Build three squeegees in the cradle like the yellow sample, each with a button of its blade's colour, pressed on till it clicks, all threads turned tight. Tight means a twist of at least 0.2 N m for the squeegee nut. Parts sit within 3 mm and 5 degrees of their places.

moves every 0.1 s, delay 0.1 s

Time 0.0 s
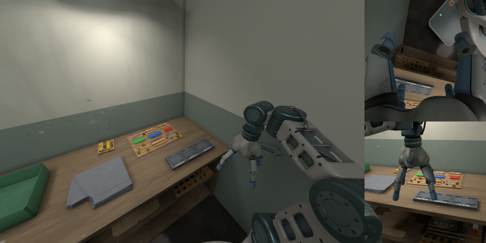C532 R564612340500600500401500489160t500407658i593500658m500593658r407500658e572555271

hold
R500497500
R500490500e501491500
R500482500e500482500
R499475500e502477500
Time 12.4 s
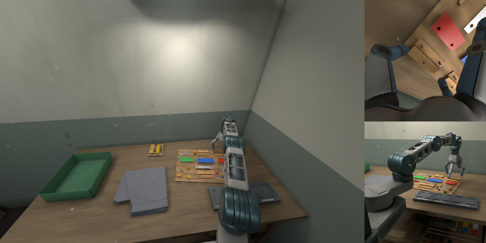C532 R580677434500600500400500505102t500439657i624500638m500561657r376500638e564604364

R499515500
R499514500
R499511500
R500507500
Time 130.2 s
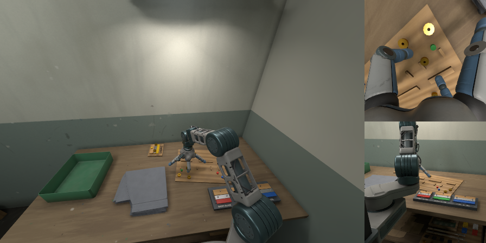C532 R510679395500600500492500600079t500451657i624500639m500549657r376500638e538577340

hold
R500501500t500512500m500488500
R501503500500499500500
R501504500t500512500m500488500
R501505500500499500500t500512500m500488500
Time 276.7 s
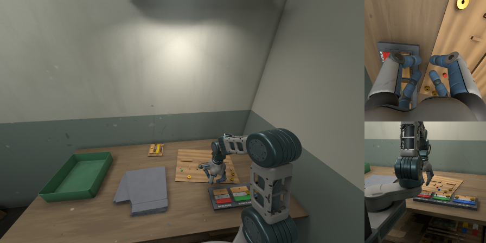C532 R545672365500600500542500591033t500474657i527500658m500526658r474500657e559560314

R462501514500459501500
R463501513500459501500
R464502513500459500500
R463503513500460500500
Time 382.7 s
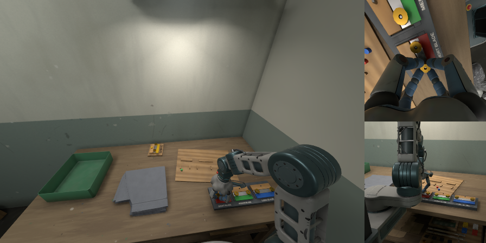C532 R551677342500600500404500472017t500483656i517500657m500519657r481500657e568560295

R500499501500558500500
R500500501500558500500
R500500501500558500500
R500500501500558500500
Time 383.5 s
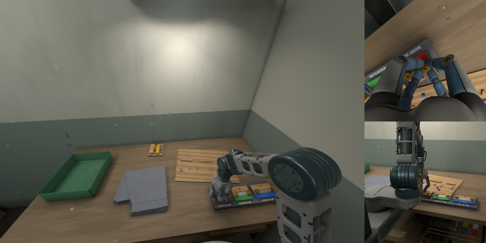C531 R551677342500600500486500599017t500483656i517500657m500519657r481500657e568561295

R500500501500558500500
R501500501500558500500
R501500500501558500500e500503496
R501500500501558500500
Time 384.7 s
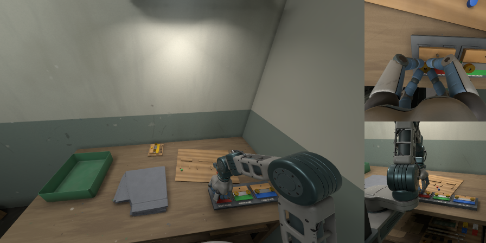C532 R551677342500600500567500426017t500483656i517500657m500519657r481500657e568563293

hold
Rt500514493i473501484m500473484r526501485
Rt500511495i478501488m500478488r521501489
Ri478501488r521501489
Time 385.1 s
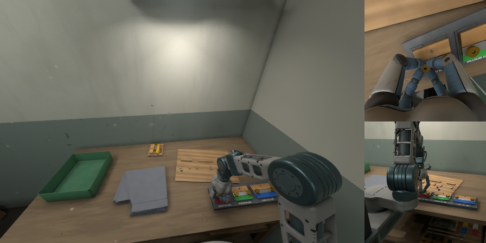C532 R551677342500600500550500413017t500483656i517500657m500519657r481500657e568563293

Rt500506498i488500495m500488495r511500495
R500499500500498500500t500501500i499500500m500499500r501500500
R500499500500492500500t500498500i502500500m500502500r498500500
R500499500501484500500t500496499i504500499m500504499r496500499
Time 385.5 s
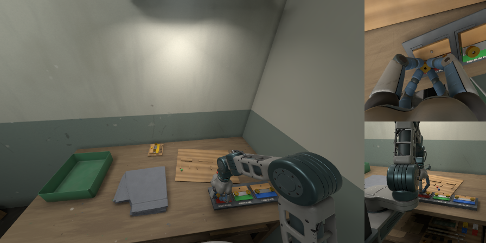C532 R551677342500600500552500415020t500482657i519500658m500521658r480500657e568563293

R500500500501471500500t500494499i507500499m500505499r495500499
R500500500500455500500t500494501i507500500m500505500r495500500
R500500500499445500500i505500500e500501501
R500500500500441500500
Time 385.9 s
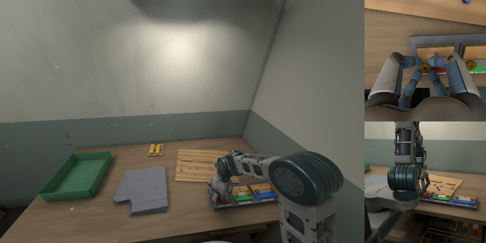C532 R551677342500600500587500451031t500475657i525500657m500526657r475500657e568562293

R500500500500441500500
R500500501500441500500t500499500
R500500501500441500500
R500499499500441500500
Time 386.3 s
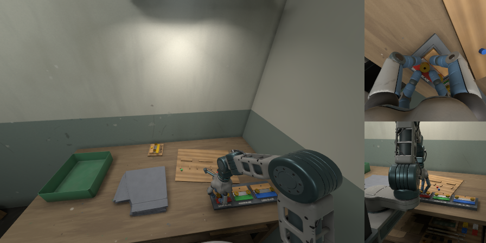C532 R551677342500600500594500535033t500474657i527500657m500527658r474500657e568561293

R500500499500441500500
R500500501500441500500e500501500
R500500500500441500500
R500500499500441500500
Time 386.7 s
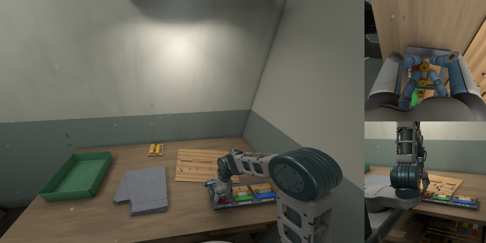C532 R551677342500600500533500594034t500474657i527500657m500527658r474500657e568561294

R500500500500441500500
R500500501500441500500
R500500500500441500500
R500500500500441499500
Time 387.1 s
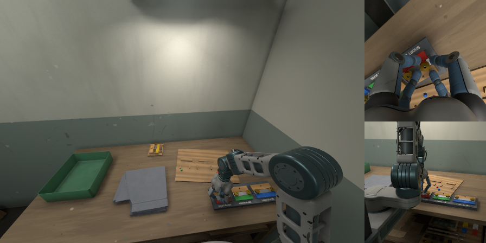C532 R551677342499600500450500586034t500474657i527500657m500527658r474500657e568560295

R500500500500441499500e499500499
R500500500500441500500
R500500500500441500500
R500500500500441500500
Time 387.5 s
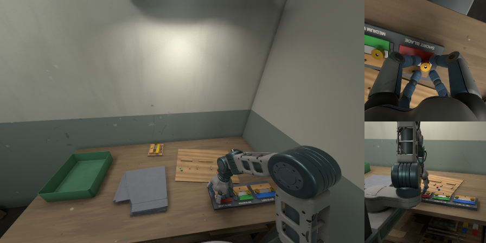C532 R551677342500600500401500517034t500474657i527500657m500527658r474500657e568560296

R500500500500441500500
R500500500500441500500
R500500500500441500500
R500500500500441500500e500501498
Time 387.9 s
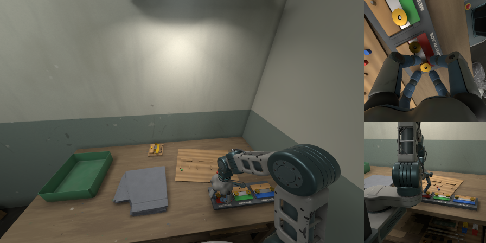C532 R551677342500600500423500436034t500474657i527500657m500527658r474500657e568559296

R500500500501441500500
R500500500501441500500
R500500500500454500500
R500500500500477500500
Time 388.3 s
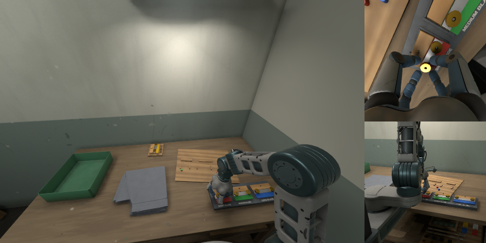C532 R551677342500600500498500400034t500474657i527500657m500527658r474500657e568559296

hold
hold
hold
R500500500500502500500t500505500i496500500m500495500r504500500
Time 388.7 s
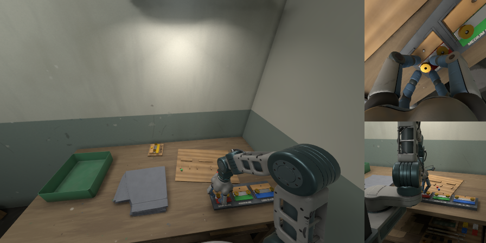C532 R551677342500600500509500400034t500474657i527500657m500527658r474500657e568559296

R500500499500503500500
R500500499500506500500t500505500i496500500m500495500r504500500
R500500500500510500500t500505500i496500500m500495500r504500500
R500500500500517500500t500505500i496500500m500495500r504500500
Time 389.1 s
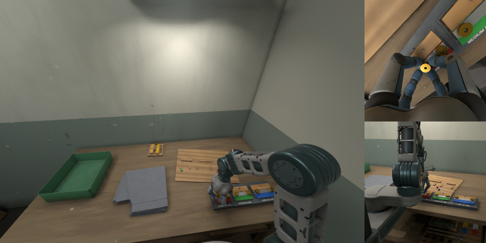C532 R551677342500600500502500400024t500479657i523500657m500522658r478500657e568559296

R500500500500526500500t500505500i496500500m500497500r504500500
R500500500500539500500t500499500i496500500m500500499r504500500
R500500500499551500500t500502499i499500499m500496498r501500499e500503499
R500500500499557500500t500509495i488500494m500484493r512500494
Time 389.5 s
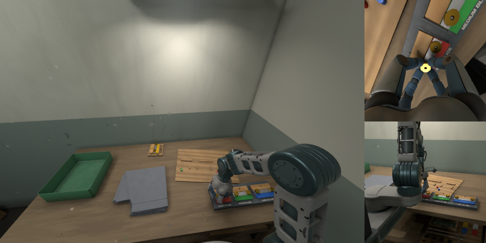C532 R551677342500600500457500410021t500481658i520500658m500521658r480500658e568559295

R500500500500558500500t500517491i477500487m500474486r523500487
R500500500500558500500t500522487i470500481m500468480r530500481
R500500500500558500500t500521488i472500482
R500499500500558500500r528500482
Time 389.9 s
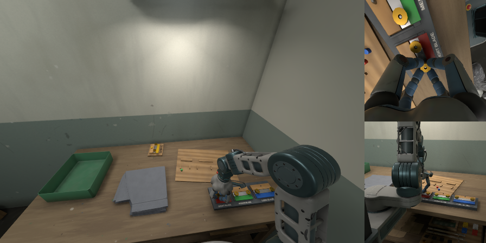C532 R551677342500600500407500462017t500483657i518500657m500519657r482500657e568560295

R500499500500558500500t500520489e500503498
R500500500500558500500
R500500500500558500500
R500500500500558500500
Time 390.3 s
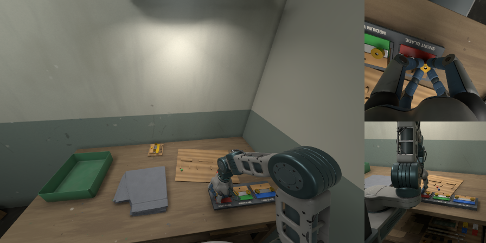C532 R551677342500600500416500554017t500483657i518500656m500519657r482500657e568560295

R500500500500558500500
R500499500500558500500e500503497
R500499500500558500500
R500500500500559500500
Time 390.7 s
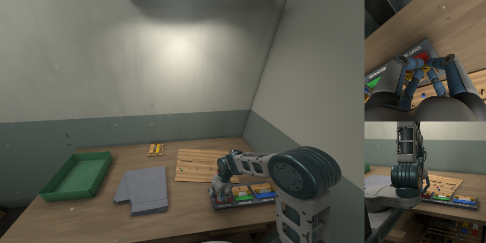C532 R551677342500600500475500597017t500483657i518500656m500519657r482500657e568560294

R500500500500559500500
R501500500500558500500
R501500500500558500500
R500500501500558500500e500503496
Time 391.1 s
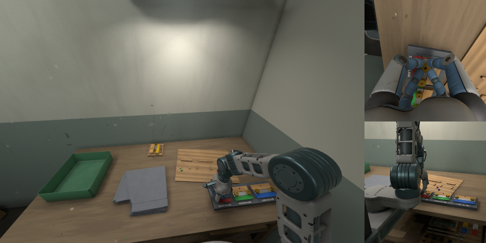C532 R551677342500600500557500582017t500483657i518500656m500519657r482500657e568561294

R500500501500558500500
R501500500501558500500
R501500501501558500500
R501500500500558500500
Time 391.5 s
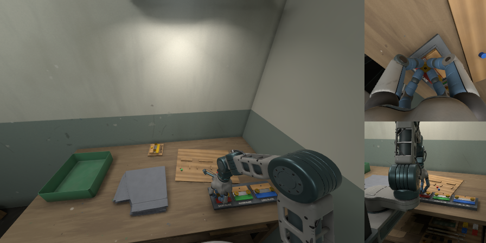C532 R551677342500600500600500501017t500483657i518500656m500518657r482500657e568562293

R501500500500558500500
R500500501500558500500e499504496
R500500500501555500500
R501500499501535500500
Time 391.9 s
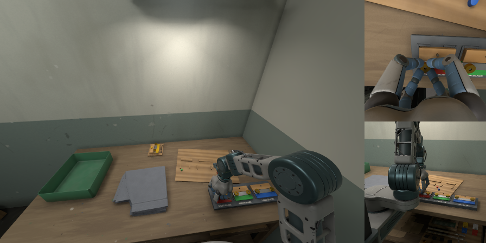C532 R551677342500600500574500433017t500483657i518500656m500519657r482500657e568562292

R500500500500513500500
hold
hold
R500499500500498500500t500515492i478500487m500476486r522500487
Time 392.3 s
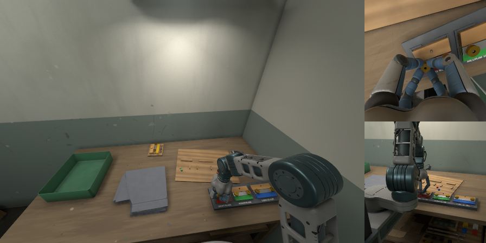C532 R551678342500600500549500413017t500483657i518500656m500519657r482500657e568563292

R500499500500495500500t500505497i492500496m500492496r508500496
R500499500500488500500t500499500i501500500m500501500r499500500
R500499500500478500500t500497500i503500500m500503500r497500500
R500500501500463500500t500495500i505500500m500505500r495500500
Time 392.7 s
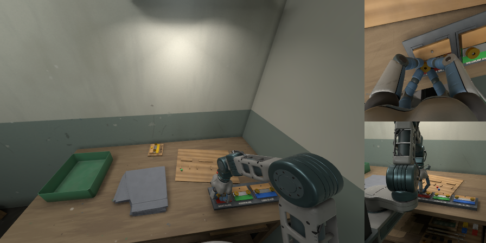C532 R551677342500600500560500420020t500481657i520500657m500520658r480500657e568563292

R500500500500449500500t500493500i507500500m500507499r493500500
R500500500500442500500i505500500r494500500
R500500500500441500500i503500501m500503500r497500501
R500500500500441500500
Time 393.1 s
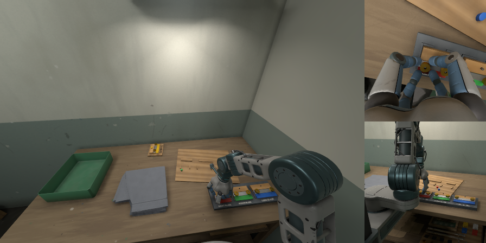C532 R551677342500600500598500482033t500474657i526500657m500527657r474500657e568561293

R500500500500441500500e500500499
R500500500500441500500m500499500
R500500500500441500500
R500500501500441500500
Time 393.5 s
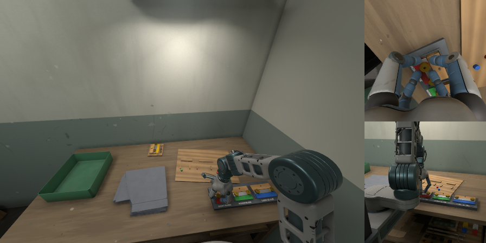C531 R551677342500600500577500563034t500474657i526500658m500527657r473500658e568561294

R500500500500441500500
R500500499500441500500
R500500500500441500500e500501500
R500500500500441499500
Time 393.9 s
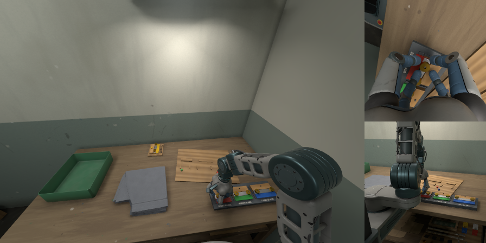C532 R551678342499600500502500600034t500474657i526500658m500526657r473500658e568561294

R500499500500441499500
R500500500500441500500
R500500500500441500500
R500500500500441500500
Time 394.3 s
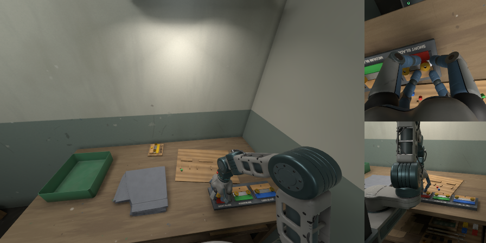C532 R551678342500600500425500566034t500474657i526500658m500526657r473500658e568560295

R499500501500441500500e500501500
R500500500500441499500
R500499499500441499500
R500500500500441500500
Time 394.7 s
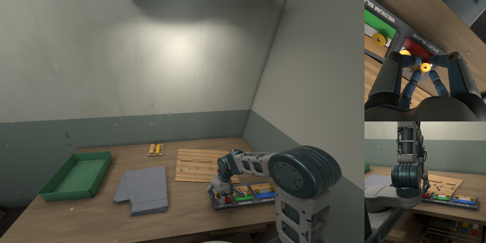C532 R551677342500600500401500485034t500474657i526500658m500526657r473500658e568560295

R500501500500441500500
R500500500500441500500
R500499500500441500500
R500500500500442500500
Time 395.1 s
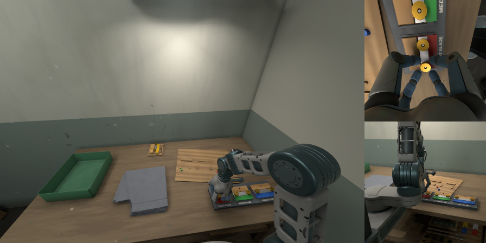C532 R551677342500600500448500415034t500474657i526500658m500526657r473500658e568559296

R500500500500445500500e500502498
R500500500500465500500
R500500499500487500500
hold
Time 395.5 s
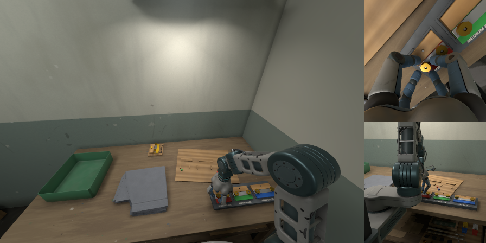C532 R551677342500600500508500400034t500474657i526500658m500526657r473500658e568559296

hold
hold
R501500500500501500500t500504501i495500500m500495500r506500500
R501500500500503500500
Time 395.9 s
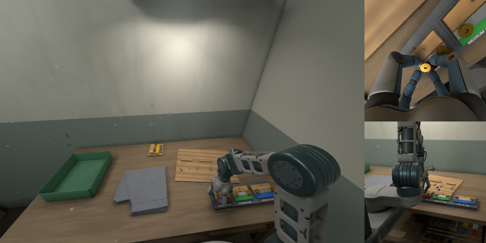C532 R551677342500600500508500400032t500474657i526500658m500526657r474500658e568559296

R500500500500506500500t500504500i495500500r506500500
R500500500500510500500t500506500i494500500m500495500r506500500
R500500500500518500500t500506500i495500500m500495500r506500500
R500500500500526500500t500505500i494500500m500495500r502500499
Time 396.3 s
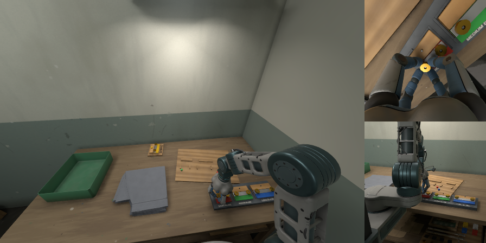C532 R552677342500600500492500400021t500481658i520500658m500520658r480500659e568559296

R500500500500539500500t500504498i494500497m500494497r508500496
R500500500500551500500t500511493i482500490m500483490r520500489
R500500500500557500500t500518489i472500482m500472483r530500482
R500500500500558500500t500520488i469500480m500470481r532500479
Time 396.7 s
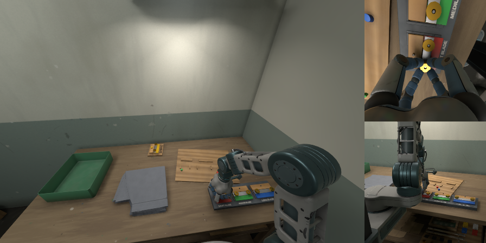C532 R551677342500600500431500428017t500482657i518500657m500519657r482500658e568559296

R500500500500558500500t500519489e500502497
R500500500500558500500
R500499500500558500500r531500480
R500500501500558500500
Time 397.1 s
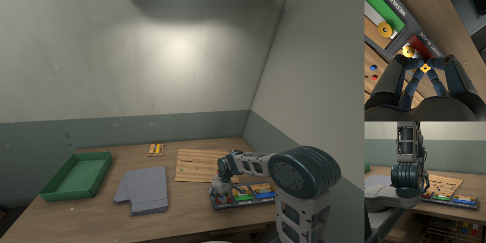C532 R551678342500600500400500504017t500483656i518500657m500518657r482500657e568560295

R500500500500558500500
R500499500500558500500
R501499500499558500500e501502497
R501500500499558500500
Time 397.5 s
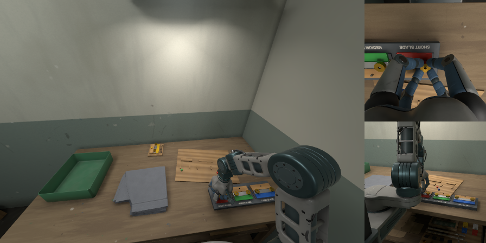C532 R551678342500600500438500578017t500483656i518500657m500518657r482500657e568560295

R500500500500558500500
R500500501500558500500
R500500500500558500500
R501500500500558500500e500503496
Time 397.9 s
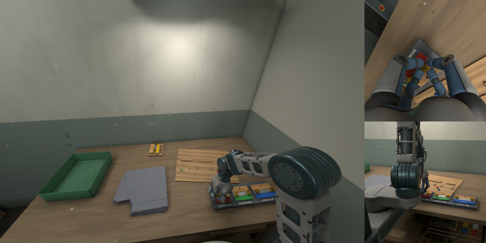C532 R551677342500600500518500598017t500483656i518500657m500518657r482500657e568560295

R501500500500558500500
R501500500500558500500
R500500501500558500500
R500500500500558500500
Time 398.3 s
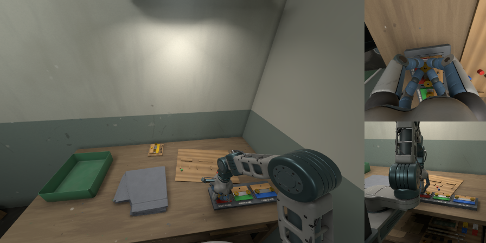C532 R551678342500600500586500552017t500483656i518500657m500518657r482500657e568562294

R501500500500558500500
R501500500500558500500e500503496
R501500500500558500500
R501500500501558500500
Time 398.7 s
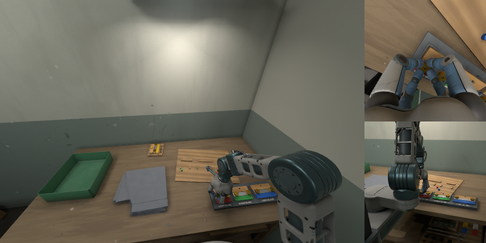C532 R552678342500600500595500469017t500483656i518500657m500518657r482500657e568562293

R500500500500558500500
R500500500500554500500
R500500500500535500500
hold
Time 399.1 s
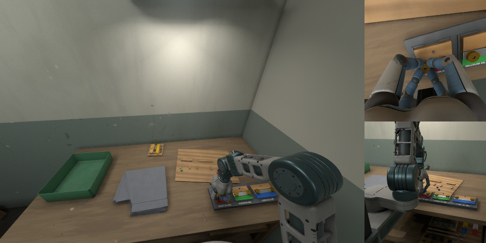C532 R551678342500600500555500416017t500483656i518500657m500518657r482500657e568562293

Rt500516492i473501483m500474484r528501483
Rt500512494i478501487m500479488r523501487
R500499500500500500500i478501487r523501487
Ri478501487r523501487
Ri478501487r523501487
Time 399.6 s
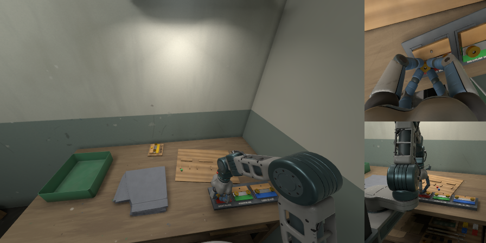C532 R551678342500600500550500413017t500482657i518500657m500519657r482500658e568562293

R500500500500499500500t500506497i488500494m500489494r512500494
R500500500500497500500t500501500i499500500m500499500r499500500
R500499500500492500500t500498500i502500500m500502500r498500500
R500499500500484500500t500496500i504500500m500504500r496500500
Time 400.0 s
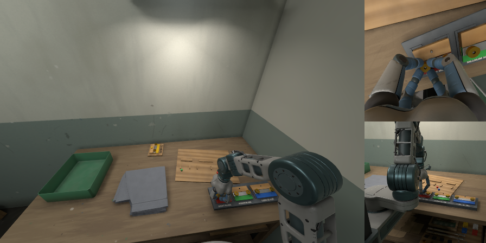C532 R551678342500600500553500415019t500481657i519500658m500520657r480500658e568562293

R500500500500471500500t500493499i507500499m500507499r493500499
R500500500500456500500t500493500i507500499m500507499e500501499
R500500500500445500500t500496501i505500500m500504501r496500500
R501500499500441500500i502500500m500501501
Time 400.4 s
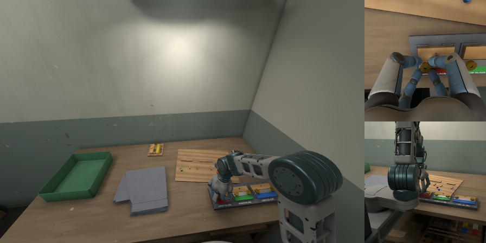C532 R551677342500600500587500451033t500474657i526500657m500526657r474500657e568562293

R500500500500441500500
R500500501500441500500
R500499500500441500500
R500500500500441500500
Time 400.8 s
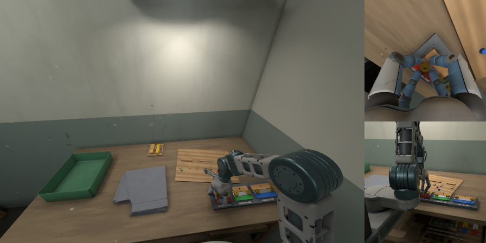C532 R552677342500600500593500536034t500474658i527500657m500527658r473500658e568561294

R500500500500441500500e500501499
R500500500500441500500
R500500499500441500500
R500500501500441500500
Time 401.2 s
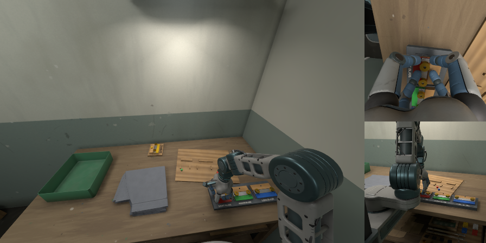C531 R552677342500600500533500594034t500474658i527500657m500527658r473500658e568561294

R500500501500441500500
R500500500500441500500
R500500499500441499500
R499500500500441500500
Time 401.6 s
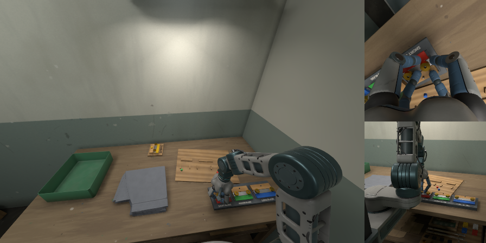C532 R552677342500600500449500586034t500474658i527500657m500527658r473500658e568560295

R500500500500441500500e500501499
R500500500500441500500
R500500500500441500500
R500500501500441500500
